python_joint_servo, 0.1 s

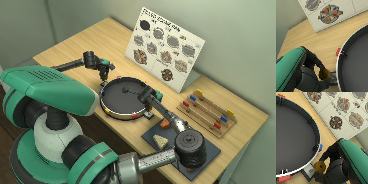R joints 117 37 -111 115 66 -54 64, 497 -21 929, -1 0 -100, 91 42 -1, 14, tips 15 26 124, 15 65 125, 7 45 63, -11 43 56, -22 42 51. L joints 37 56 -24 128 35 -100 63, 480 279 928, -1 0 -100, -91 -42 1, 13, tips 16 -28 124, 16 -66 125, 7 -45 63, -10 -43 56, -22 -42 51. Torso joints 219. Base. Camera -170 -585 2002, 48 46 -75, 70 -71 1
right.servo_j([2.048, 0.652, -1.940, 2.012, 1.147, -0.949, 1.122])
right.gripper.move(0.014)
right.move_thumb(0.015, 0.026, 0.124)
right.move_index(0.015, 0.065, 0.125)
right.move_middle(0.007, 0.045, 0.063)
right.move_ring(-0.011, 0.043, 0.056)
right.move_little(-0.022, 0.042, 0.051)
left.servo_j([0.649, 0.985, -0.411, 2.233, 0.616, -1.754, 1.094])
left.gripper.move(0.013)
left.move_thumb(0.016, -0.028, 0.124)
left.move_index(0.016, -0.066, 0.125)
left.move_middle(0.007, -0.045, 0.063)
left.move_ring(-0.010, -0.043, 0.056)
left.move_little(-0.022, -0.042, 0.051)
torso.move(0.219)
base.move(0.000, 0.000, 0.000)

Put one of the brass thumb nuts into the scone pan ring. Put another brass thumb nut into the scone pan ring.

right.servo_j([2.037, 0.653, -1.944, 2.014, 1.131, -0.944, 1.129])
right.gripper.move(0.000)
right.move_thumb(0.016, 0.039, 0.121)
right.move_index(0.017, 0.053, 0.122)
right.move_ring(-0.010, 0.043, 0.056)
left.servo_j([0.642, 0.986, -0.413, 2.231, 0.611, -1.746, 1.096])
left.gripper.move(0.000)
left.move_thumb(0.017, -0.040, 0.121)
left.move_index(0.017, -0.055, 0.122)
left.move_ring(-0.010, -0.044, 0.055)
